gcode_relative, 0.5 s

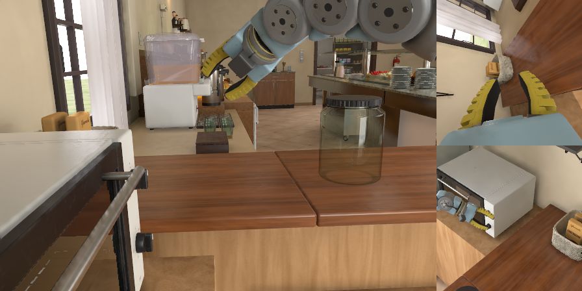R 680 -284 262, 48 -75 -46, -68 1 -73, 40. Camera 693 406 303, -1 -97 -23, -100 1 -3

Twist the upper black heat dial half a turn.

G91 G1 X19.7 Y74.6 Z-21.7 A-4.4 B-13.1 C14.8 S39.5
